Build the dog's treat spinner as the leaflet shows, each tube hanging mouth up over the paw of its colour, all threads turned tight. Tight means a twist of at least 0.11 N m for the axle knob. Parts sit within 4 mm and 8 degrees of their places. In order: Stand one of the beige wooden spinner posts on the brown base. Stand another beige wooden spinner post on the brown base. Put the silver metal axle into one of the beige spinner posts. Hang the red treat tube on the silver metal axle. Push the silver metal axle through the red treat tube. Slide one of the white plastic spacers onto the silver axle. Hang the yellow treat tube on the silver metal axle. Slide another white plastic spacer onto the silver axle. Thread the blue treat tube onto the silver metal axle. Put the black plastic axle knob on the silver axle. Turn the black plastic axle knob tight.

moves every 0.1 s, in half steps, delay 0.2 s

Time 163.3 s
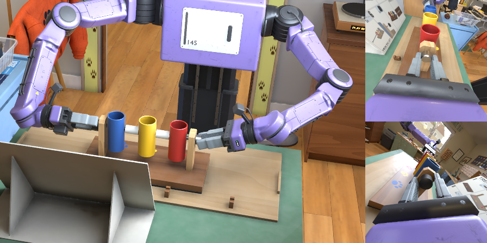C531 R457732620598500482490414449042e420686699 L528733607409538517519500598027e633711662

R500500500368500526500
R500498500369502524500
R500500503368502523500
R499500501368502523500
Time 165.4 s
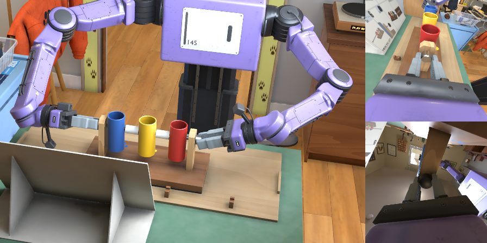C531 R457732620598500482516543589031e417692703 L528733607409538517519500598027e633711662

R500498500606500479500
R500500500625500476500
R501500501631500476500
R501500501631498476500
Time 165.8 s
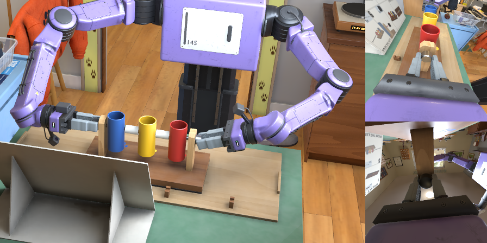C531 R457732620598500482518491598031e418690702 L528733607409538517519500598027e633711662

R501500501631498476500
R500500500631498476500
R501498501634498476500
R501498501634498476500e505486489
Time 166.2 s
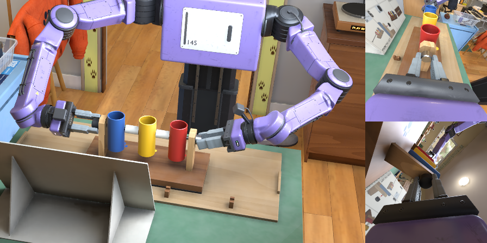C531 R457732620598500481511421561032e418689701 L528733607409538518519499598027e632711662

R501498501634500476500
R501498501634500476500
R500500500635500474500
R500500500634500473500
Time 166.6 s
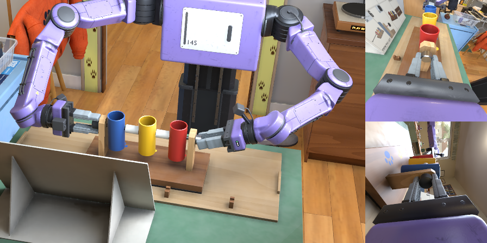C531 R457732620598500482497401484031e419686699 L528733607409537518519499598028e632711662

R500498500632500474500
R501498501632500474490
R501498501634498476500
R501498501635500474500
